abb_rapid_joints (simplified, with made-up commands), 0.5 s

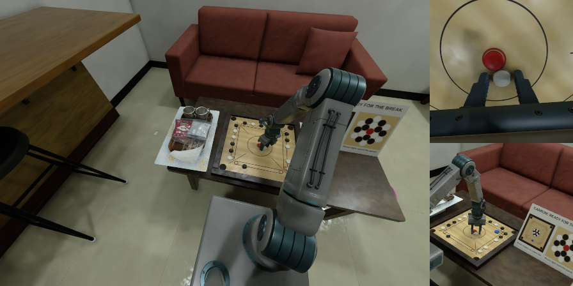R joints 9 50 11 106 -19 27 -30, 554 -8 510, 0 0 -100, 71 -71 0, 38. Torso joints 264. Base. Camera -6 167 1265, 56 13 -82, 23 -97 0
MoveAbsJ [9.3,49.7,10.9,105.8,-19.4,26.5,-29.7], v10, fine, tool0;
g_MoveTo 38.0;
Set_torso [263.7];
Set_base [0.0,0.0,0.0];

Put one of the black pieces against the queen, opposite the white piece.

MoveAbsJ [4.0,46.5,11.5,106.5,-17.8,29.0,-25.3], v150, fine, tool0;
Set_base [0.1,0.0,0.0];
